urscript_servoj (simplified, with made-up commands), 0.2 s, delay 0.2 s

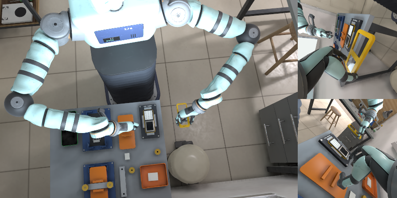R joints 88 53 -90 106 111 -40 -13, 449 -42 83, 0 0 -100, 9 100 0, 30, tips 12 10 91, 13 69 92, 5 37 62. L joints 45 76 -52 115 102 -39 -56, 473 215 74, 49 -4 -87, 8 100 0, 28, tips 13 -12 104, 13 -68 105, 5 -38 52. Torso joints 233. Camera 621 18 1179, -25 5 -97, 18 98 0
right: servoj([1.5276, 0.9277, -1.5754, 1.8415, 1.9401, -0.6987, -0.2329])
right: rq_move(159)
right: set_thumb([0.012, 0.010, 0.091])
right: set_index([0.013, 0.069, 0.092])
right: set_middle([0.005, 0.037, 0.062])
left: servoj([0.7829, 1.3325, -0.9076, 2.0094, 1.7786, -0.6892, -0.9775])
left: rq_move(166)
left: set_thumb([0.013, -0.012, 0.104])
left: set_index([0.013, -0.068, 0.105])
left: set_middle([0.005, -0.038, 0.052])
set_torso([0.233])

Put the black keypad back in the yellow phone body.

right: servoj([1.3988, 1.1867, -1.5119, 1.8872, 2.1535, -0.7834, -0.5643])
right: rq_move(158)
right: set_thumb([0.013, 0.010, 0.091])
right: set_middle([0.005, 0.037, 0.063])
left: servoj([0.7854, 1.3358, -0.9064, 2.0124, 1.7792, -0.6907, -0.9735])
left: rq_move(212)
left: set_thumb([0.014, -0.034, 0.099])
left: set_index([0.015, -0.045, 0.101])
set_torso([0.231])
